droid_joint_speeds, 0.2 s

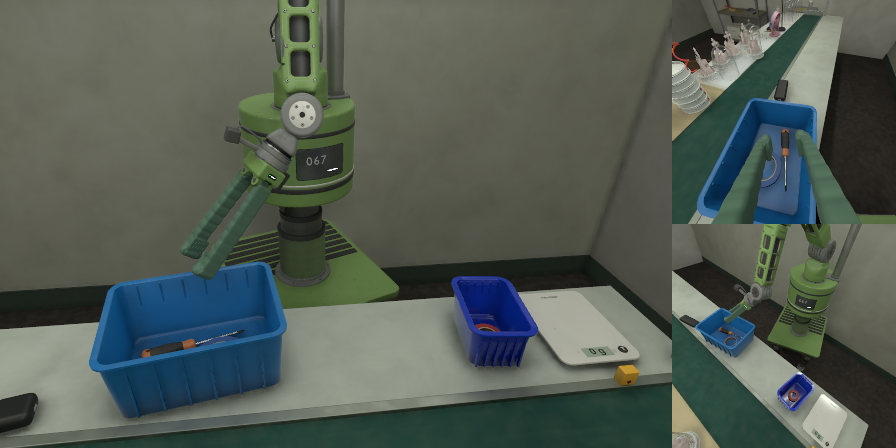R joints 23 45 117 89 -38 143, 516 -399 970, 0 -67 -74, -99 -11 9, 48. Torso joints 105. Camera 1222 -483 1407, -78 40 -48, 46 89 1

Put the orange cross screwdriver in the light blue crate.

done
